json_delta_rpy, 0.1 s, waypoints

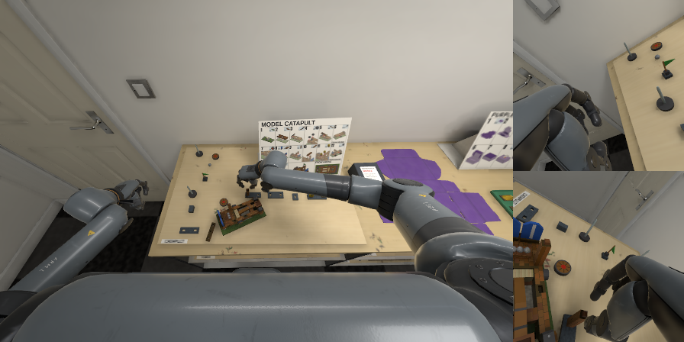R 498 41 103, 0 2 -100, 35 94 2, 11, tips 17 27 124, 25 66 125, 6 44 75, -13 40 67. L 393 421 183, 0 0 -100, -96 -26 0, 10, tips 17 -28 108, 26 -65 109, 6 -44 75, -13 -40 66. Base. Head 0 56. Camera 121 0 774, 56 0 -83, 0 -100 0

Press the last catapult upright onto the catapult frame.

{"right": {"position": {"x": -0.1, "y": 0.0, "z": -20.3}, "rotation": {"roll": -0.1, "pitch": 0.0, "yaw": 0.0}, "thumb": {"thumb_x": 0.1, "thumb_y": 0.0, "thumb_z": 0.0}, "index": {"index_x": -0.3, "index_y": -0.2, "index_z": 0.0}, "middle": {"middle_x": 0.0, "middle_y": -0.2, "middle_z": -0.7}, "ring": {"ring_x": -0.2, "ring_y": 0.1, "ring_z": -0.5}}, "left": {"position": {"x": -0.2, "y": 0.3, "z": -0.2}, "grip": 0.12, "thumb": {"thumb_x": 0.0, "thumb_y": 0.6, "thumb_z": 0.0}, "index": {"index_x": 0.0, "index_y": 0.9, "index_z": 0.0}, "middle": {"middle_x": 0.0, "middle_y": 0.2, "middle_z": -0.7}, "ring": {"ring_x": -0.1, "ring_y": -0.3, "ring_z": 0.4}}, "base": {"forward": 0.2, "left": 0.0, "turn_left": 0.0}, "head": {"pan": 0.3, "tilt": -0.4}}
